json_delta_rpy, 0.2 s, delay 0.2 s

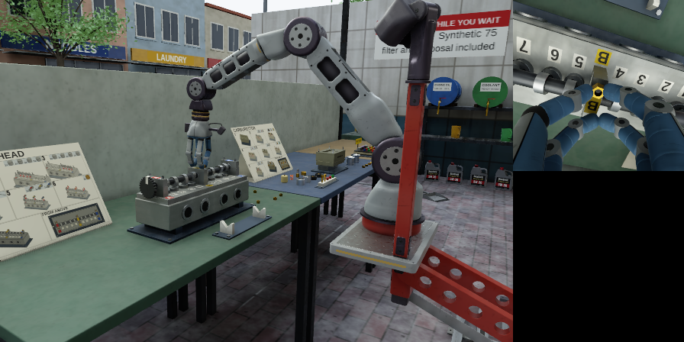R 920 105 200, 6 2 -100, -31 95 0, 9, tips 19 -12 146, 18 12 146, -18 6 144, -18 -7 144. Base. Camera 57 1088 441, 53 -83 -20, -84 -54 2

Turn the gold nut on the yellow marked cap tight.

{"arm": {"position": {"x": -3.1, "y": -6.7, "z": 0.1}, "rotation": {"roll": -0.2, "pitch": -0.2, "yaw": -24.0}, "grip": 0.00}}
